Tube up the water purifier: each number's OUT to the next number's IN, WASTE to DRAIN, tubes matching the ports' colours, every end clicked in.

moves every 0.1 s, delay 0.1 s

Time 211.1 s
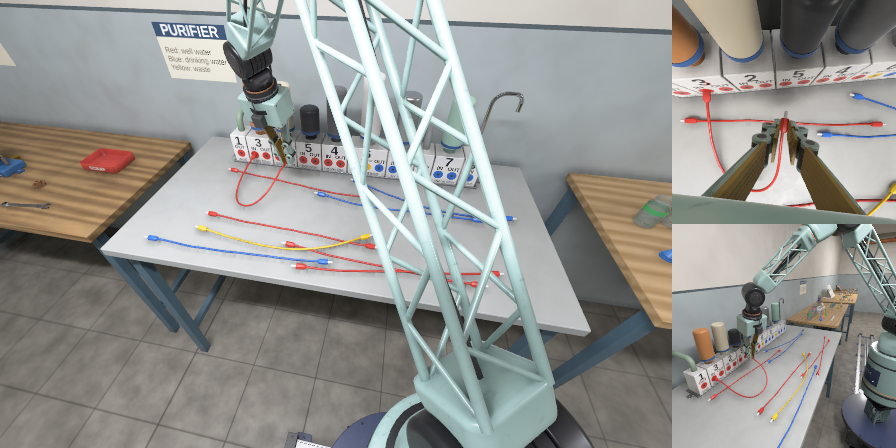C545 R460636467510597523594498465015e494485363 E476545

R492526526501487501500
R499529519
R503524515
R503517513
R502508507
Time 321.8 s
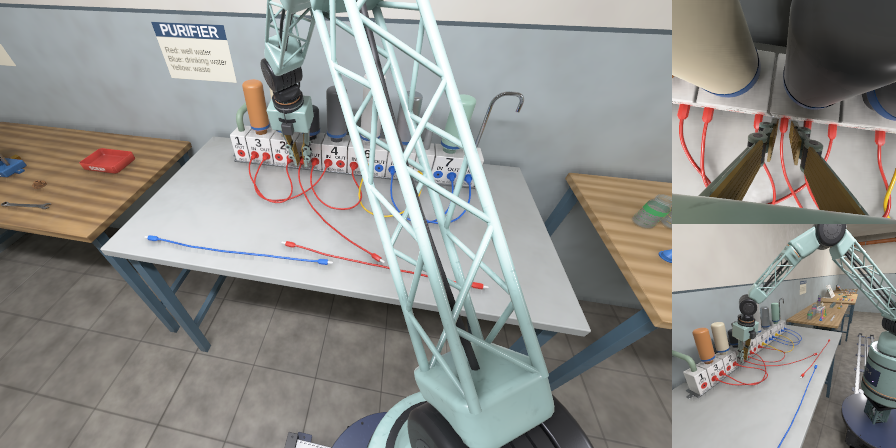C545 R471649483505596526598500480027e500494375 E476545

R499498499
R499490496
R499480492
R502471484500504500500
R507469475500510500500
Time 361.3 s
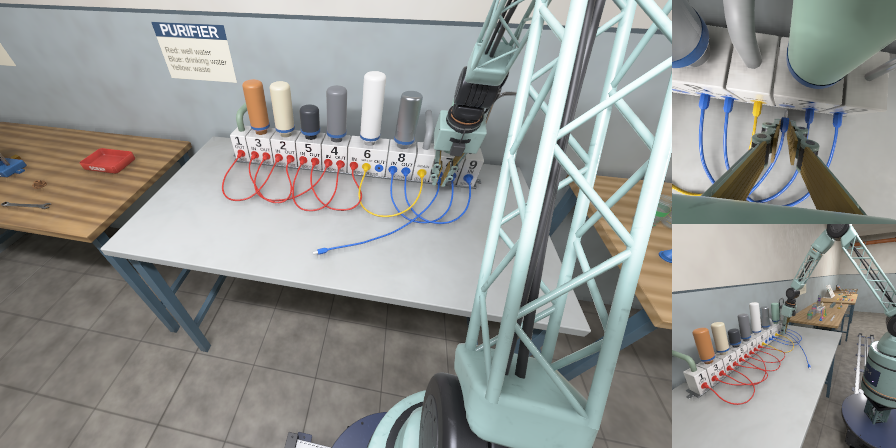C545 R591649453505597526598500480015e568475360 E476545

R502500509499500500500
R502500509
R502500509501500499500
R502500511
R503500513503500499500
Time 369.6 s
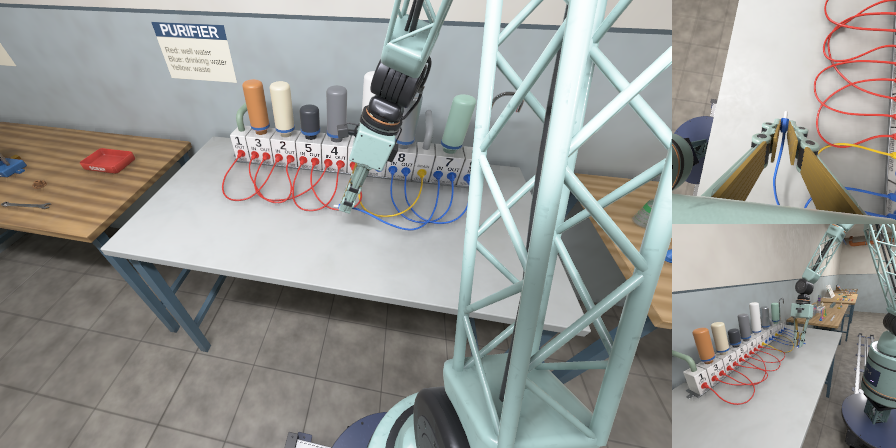C545 R512634408474596506529502596015e539457334 E476545

R518500531502529499500
R517500531502529499500
R517500531501529498500
R518501532501529498500
R517501531501528499500
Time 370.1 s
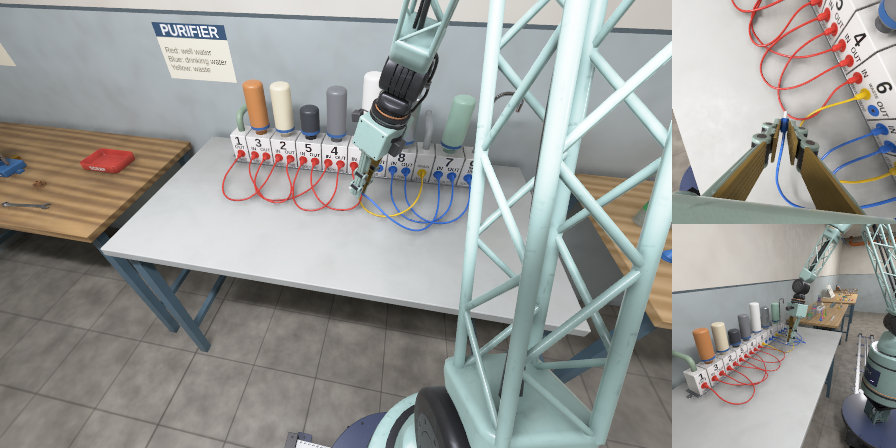C545 R522634425482597518574502567015e540459338 E476545

R515501529502526499500
R514500528502525499500
R514500526501524499500
R514500526501523499500
R514502527501523498500
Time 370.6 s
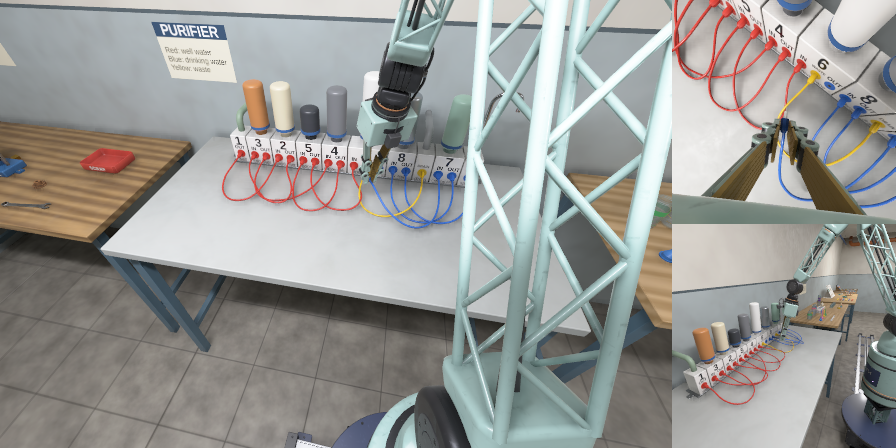C545 R530634440492597524597502526015e540462344 E476545

R514503527501523498500
R514508530501523499500
R515514532501523499500
R512523530502517499500
R507529522502508499500
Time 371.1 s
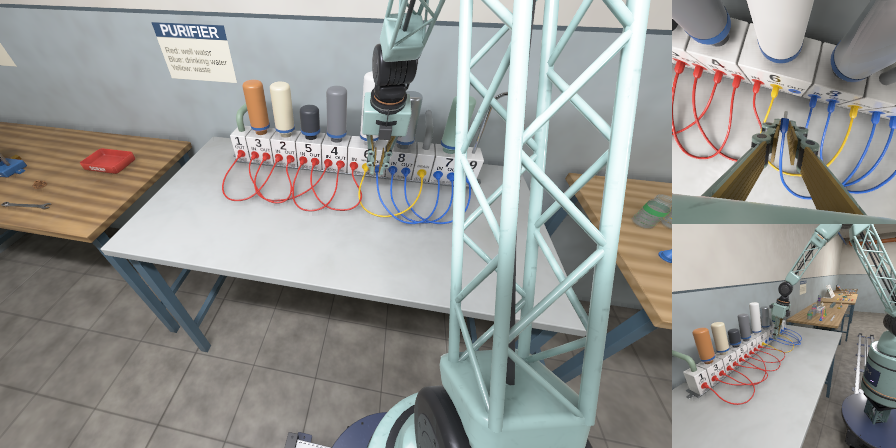C545 R538639455503597524599501484015e539471357 E476545

R504527517502502499500
R503520515
R502510510
hold
hold
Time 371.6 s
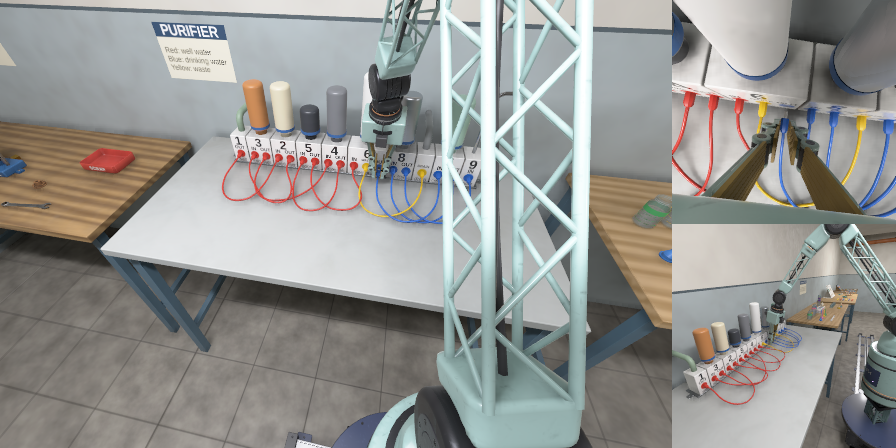C545 R540649463505597525598500480015e539477365 E476545

hold
R500500503
R501500507499500500500
R502500509
R502500510
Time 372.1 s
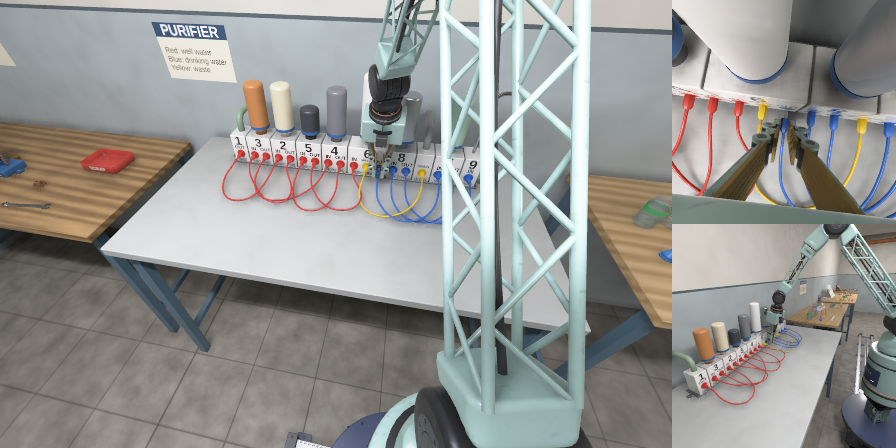C545 R540649465505597525598500480015e539478367 E476545

R502500509
R502500511
R502500512503500500500
R503500514504500499500
R503500514505500499500
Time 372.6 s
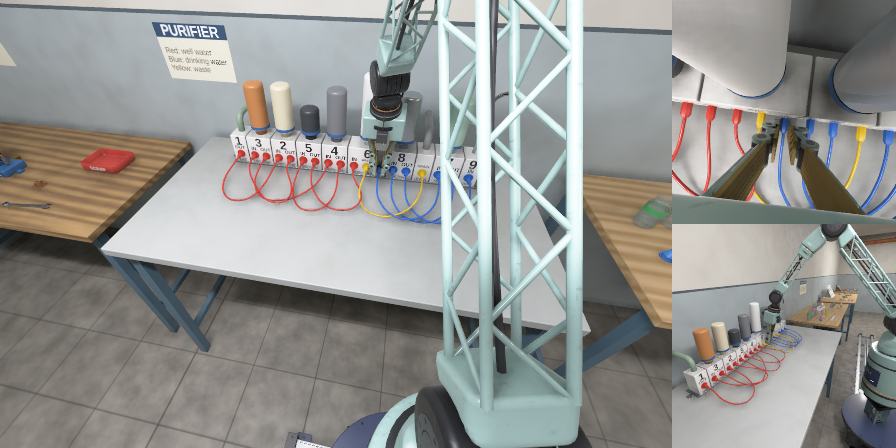C545 R541649469505597525598500480015e540480369 E476545

R502500513
R502500514
R502499513
R502500510
R501500506503500499500
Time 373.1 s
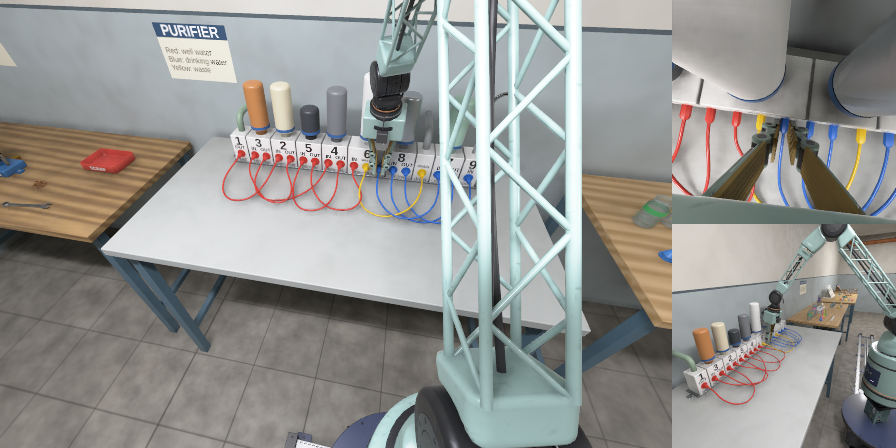C545 R541649469505597525598500480015e540480369 E476545

R500500502501500500500
R500500499
R500500499500500500500
hold
hold
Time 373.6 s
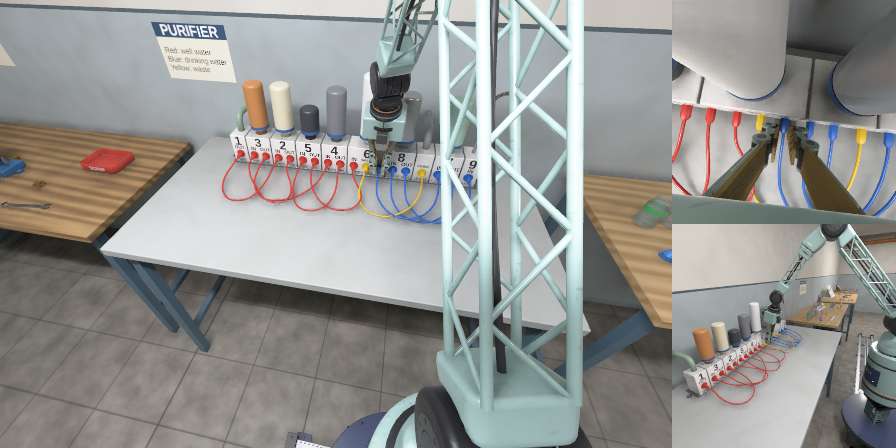C545 R541649469505597525598500480015e539480368 E476545

R500500499500500501512
hold
hold
hold
R500498499
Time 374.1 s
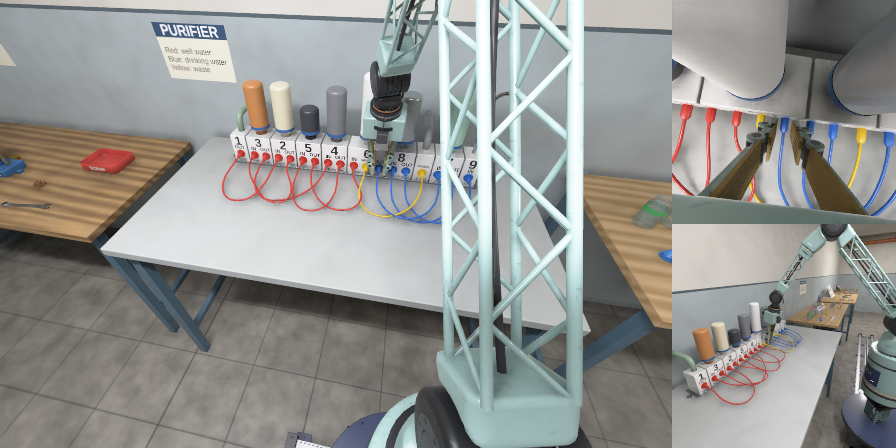C545 R541649469505597525598500480027e540480368 E476545

R500489496
R498478492
R495466486499500500500
R491460481497500500540
R486458475496500500540
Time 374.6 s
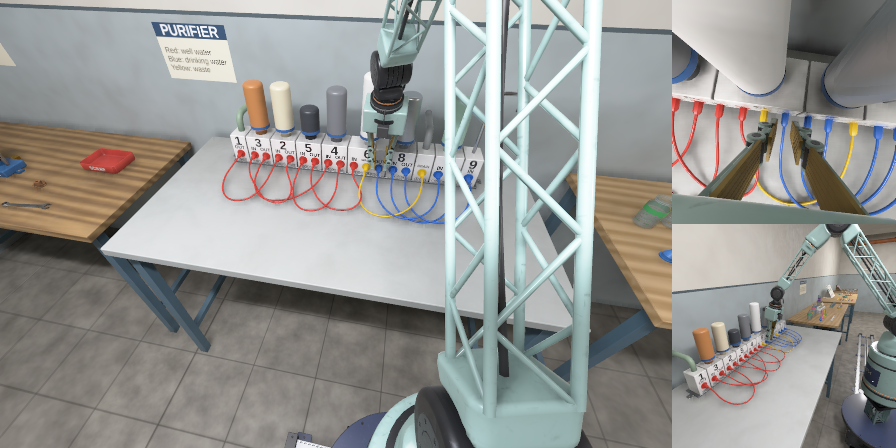C545 R539638464505597525598500480027e539471358 E476545

R482459470495500501540
R478460465493500501540
R476462463492500501533
R475465465492500502500
R478467468492500502500
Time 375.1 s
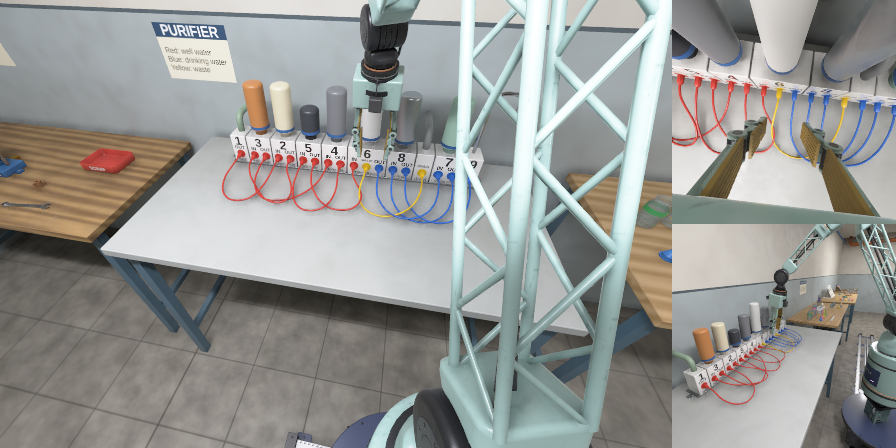C545 R528616447504599517598500480080e535459338 E476545

R484476477493500501500
R488485484494500501500
R494494492
hold
hold
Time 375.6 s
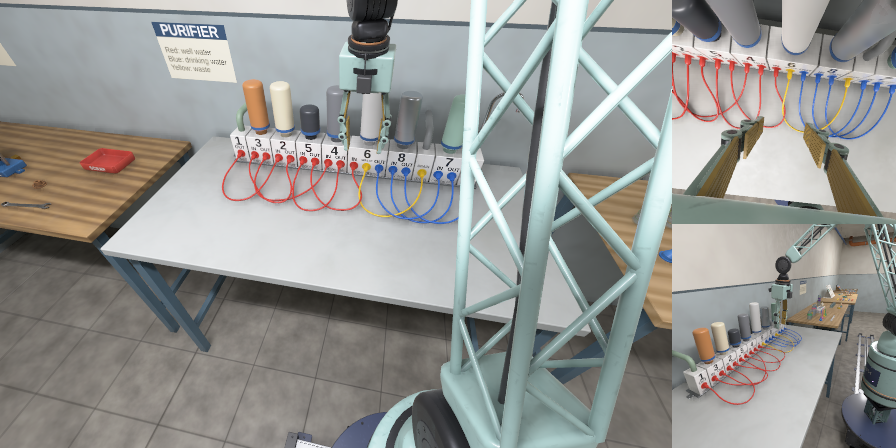C545 R522607437502600509598499479080e533457333 E476545

hold
hold
hold
hold
hold
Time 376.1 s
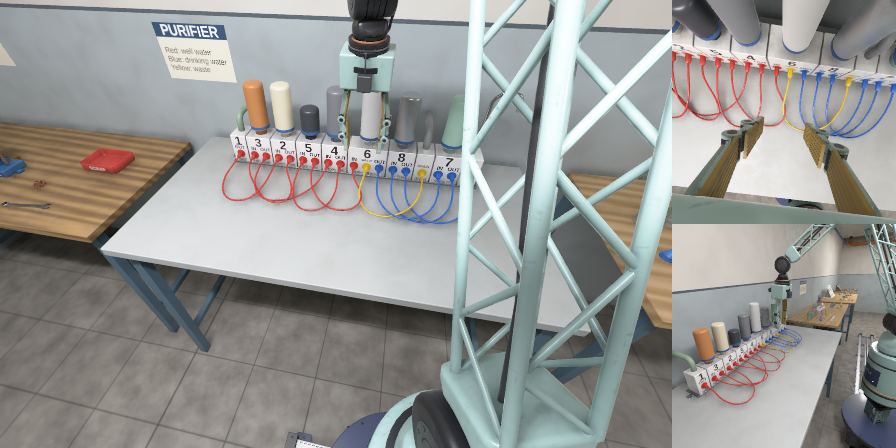C545 R522607438502600508598500480080e534457333 E476545

hold
hold
hold
hold
hold
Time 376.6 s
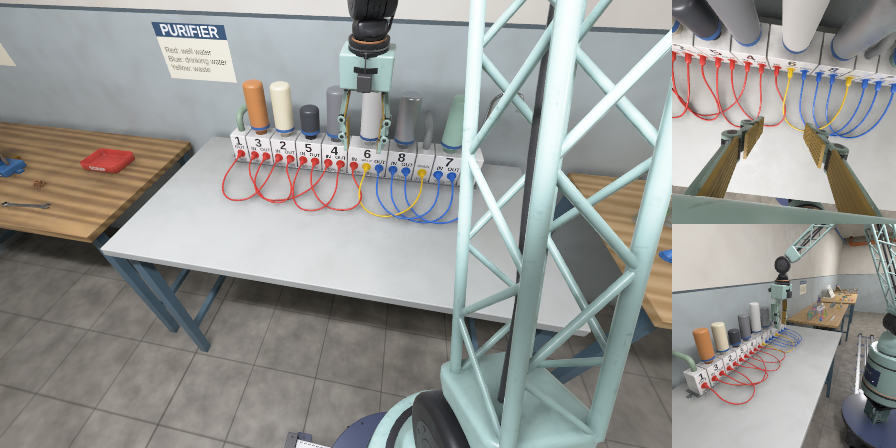C545 R522607438502600508598500480080e534457333 E476545

done
